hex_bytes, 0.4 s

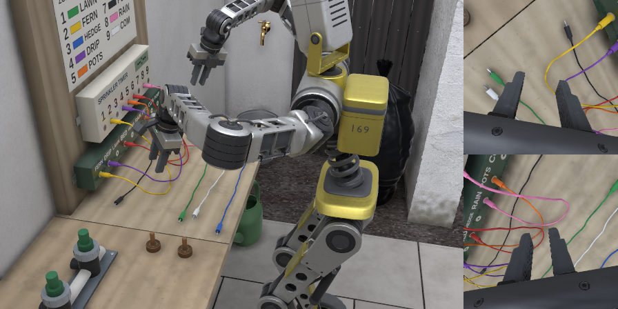R -107 673 1526, -33 94 9, 82 24 52, 21. L -198 740 1155, -30 95 11, -42 -24 87, 40. Base. Camera 909, 0 53 85, 100 0 0

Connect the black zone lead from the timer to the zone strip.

ABBA889906B5681AECC788C17C784392062F5588AD800800800
